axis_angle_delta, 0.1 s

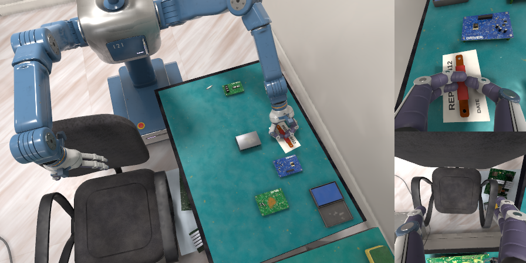R 658 -226 206, 0 0 -100, 0 100 0, 126, tips 0 -75 146, 12 74 147, -12 74 147. L 684 531 11, 60 19 -78, 4 -98 -21, 3, tips 0 16 132, 12 2 128, -12 -11 133. Camera 937 72 958, -37 11 -92, 29 96 0

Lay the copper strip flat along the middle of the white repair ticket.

right position: 0.0 0.0 0.0
left position: 0.0 0.0 0.0; gripper: 0.1; thumb: 0.0 0.1 0.0; index: 0.0 0.0 0.0; middle: 0.0 0.0 0.0
